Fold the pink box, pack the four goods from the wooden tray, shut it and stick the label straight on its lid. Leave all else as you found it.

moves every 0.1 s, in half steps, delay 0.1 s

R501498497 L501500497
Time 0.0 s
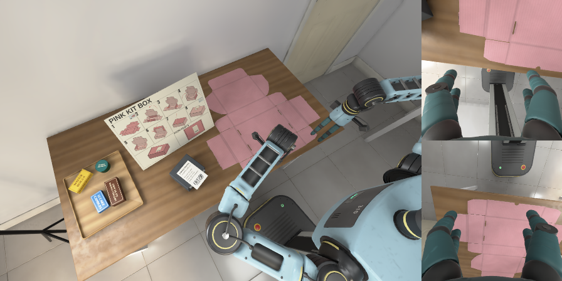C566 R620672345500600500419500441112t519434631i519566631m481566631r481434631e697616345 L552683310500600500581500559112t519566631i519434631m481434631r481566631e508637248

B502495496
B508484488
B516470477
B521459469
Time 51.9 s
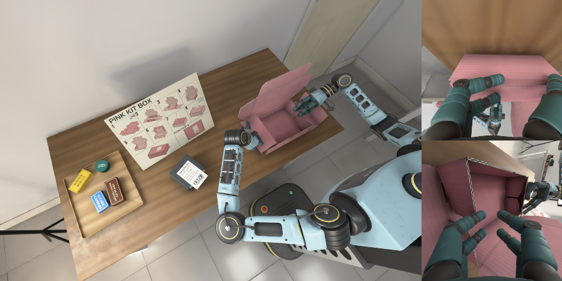C566 R609701382429558461449419471017t519483631i519517631m481517631r481483631e703693356 L555704345554579529451501587064t519591616i519511615m481508617r481592615e518670254

L531506523472500556500i500497502
L519514517473500553500i500497503
Rr500476502 L512522510472500552500i500497503m500501500
L505532506473500544500i500497504
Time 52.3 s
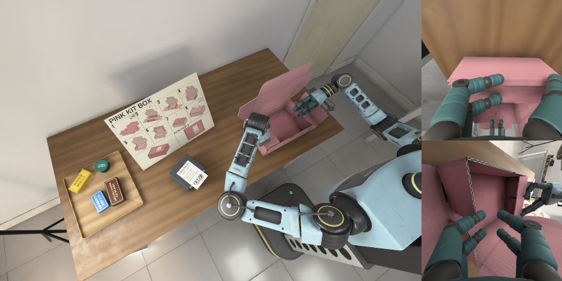C566 R609701382429558461449419471017t519483631i519517631m481517631r481483631e703693356 L560705348526596515451500587065t519591616i519510615m481510615r481592615e520669270

L504544505478500537500
Rt502485502 L501552502484500526500i500499503m500498503
L497558499i500500501m500496505
L492564497495500504500i500502498m500494506
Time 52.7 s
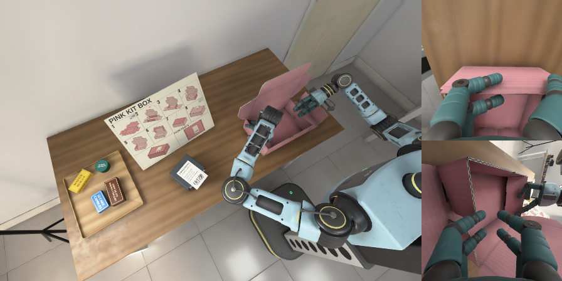C566 R610701383429558461449419471017t519483631i519517631m481517631r481483631e703693356 L560710348503600503451499587066t519591616i519508618m481513613r481592615e523669280

L487564495501500497500
L485558492501500493500i500502496m500496502
L485544492i500502496m500493506r500498502
Li500501498m500490508r500498501
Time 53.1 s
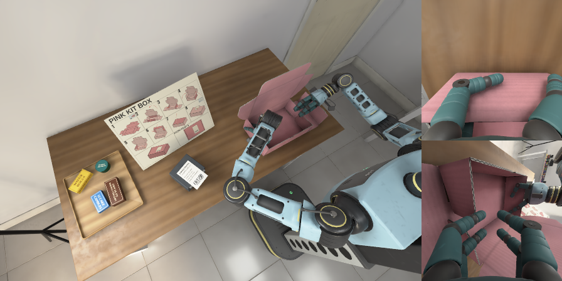C566 R610701383428558462450419471017t519483631i519517631m481517631r481483631e703693356 L560718348502600503452498588065t519591616i519510616m481513612r481593614e524671279

Lm500489508
Li500499501m500489508r500498501
Rt502485503 Lm500489508r500495504
Rr500476503 L493514495
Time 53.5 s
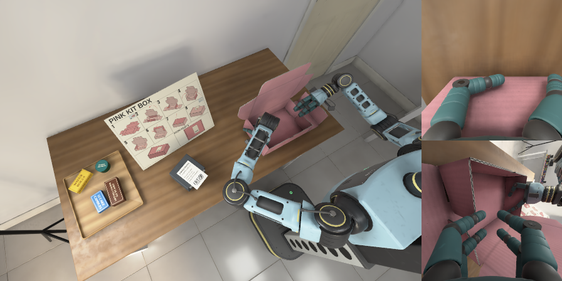C566 R610701383428558461450419471017t519483631i519517631m481517631r481483631e703693356 L559720348503600504452498588064t519591616i519511614m481510614r481593614e524672278

L493524495
L493534495
R489524496 L493538495496498500500
R485520492 L494536496
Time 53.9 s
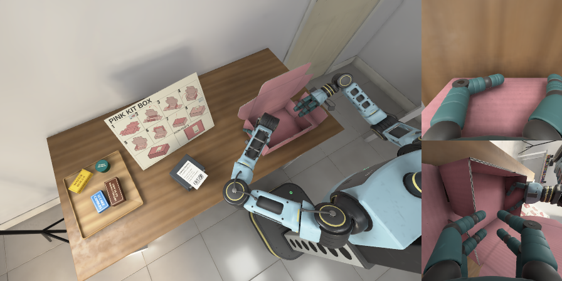C566 R610701383428558461450419471017t519483631i519517631m481517631r481483631e703693356 L559721348503600504452498588064t519591616i519510615m481507617r481591615e524672278

R482510491 L496532497496498500500
R483500493t502486503 L496534497496498500500m500507496r500501500
R483486493r500479502 L496534497494498501500m500509495r500498502
R486472494t501491502r500483501 L494532496493500503500i500500501r500497504
